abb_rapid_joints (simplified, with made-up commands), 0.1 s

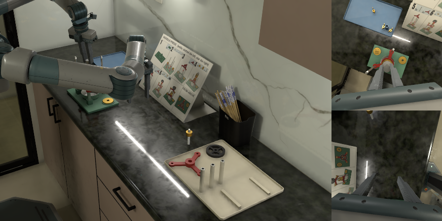R joints 76 36 -80 95 79 -92 149, 640 -199 135, 0 0 -100, -100 3 0, 79. L joints 95 31 -97 118 -97 89 -63, 547 118 213, 15 9 -98, 49 -87 0, 23. Torso joints 769. Base. Camera -197 -1746 1140, 46 72 -52, 85 -53 1
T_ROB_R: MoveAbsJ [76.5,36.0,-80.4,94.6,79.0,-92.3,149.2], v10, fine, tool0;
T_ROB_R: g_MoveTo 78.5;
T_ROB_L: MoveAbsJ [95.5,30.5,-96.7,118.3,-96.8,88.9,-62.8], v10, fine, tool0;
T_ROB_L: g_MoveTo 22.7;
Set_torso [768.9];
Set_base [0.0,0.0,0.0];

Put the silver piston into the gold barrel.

T_ROB_L: MoveAbsJ [94.8,30.5,-97.1,118.2,-97.6,88.6,-62.7], v40, fine, tool0;
T_ROB_L: g_MoveTo 0.4;
Set_base [-0.1,-0.2,0.0];
